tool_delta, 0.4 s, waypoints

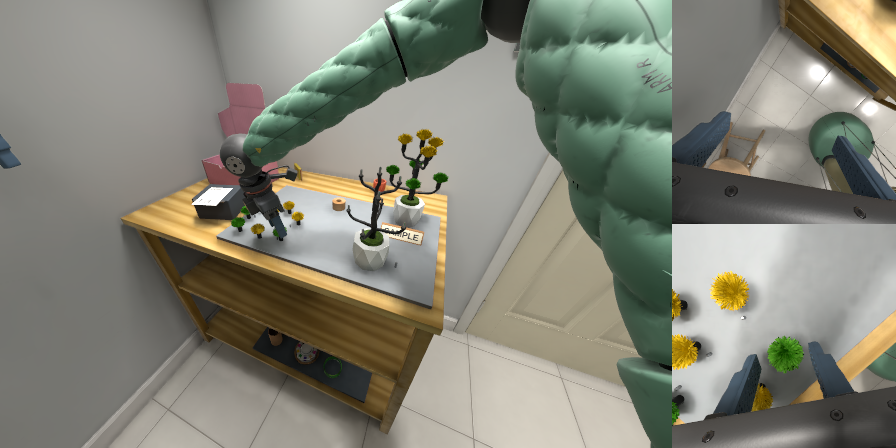R -157 362 502, 18 98 12, 57 0 -82, 52. L -619 137 382, 0 100 0, 100 0 -1, 110. Base. Head 1 35. Camera 420, 0 57 82, 100 -1 0

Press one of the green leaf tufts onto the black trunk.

R500501515500500500500 L500500500 B500500500
